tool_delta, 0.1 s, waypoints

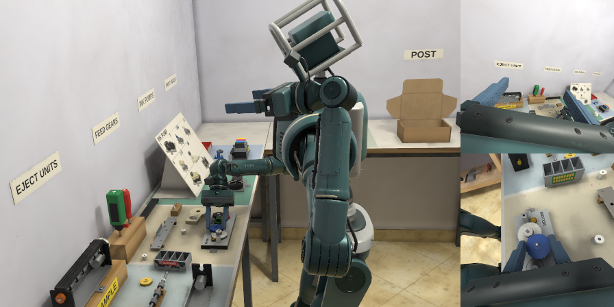R -92 739 1415, -10 75 -66, -99 0 15, 46. L 20 218 987, -85 12 51, 51 -3 86, 110. Base. Camera 780, -2 32 95, 100 6 0

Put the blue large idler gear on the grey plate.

R499500501500501501510 L500500500 B501501500
